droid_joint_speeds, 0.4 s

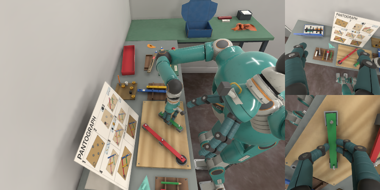R joints 100 32 -67 112 81 -95 60, 383 33 35, 3 3 -100, 77 64 4, 14, tips 0 -15 145, 12 16 146, -12 16 146. L joints 89 132 -19 116 -59 82 -56, 378 376 435, 68 -2 -73, 3 -100 6, 126, tips 0 75 145, 12 -74 147, -12 -74 147. Torso joints 408. Base. Camera 505 652 809, 3 -73 -68, -100 2 -6

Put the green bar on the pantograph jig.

[-0.01, 0.01, 0.00, 0.01, -0.01, 0.01, 0.00, 0.81, 0.000, -0.073, 0.033, 0.000, 0.064, 0.023, 0.000, 0.063, 0.023, 0.00, 0.00, 0.00, 0.00, 0.00, 0.00, 0.00, 0.00, 0.000, 0.000, 0.000, 0.000, 0.000, 0.000, 0.000, 0.000, 0.000, 0.000, 0.000, 0.000, 0.000]
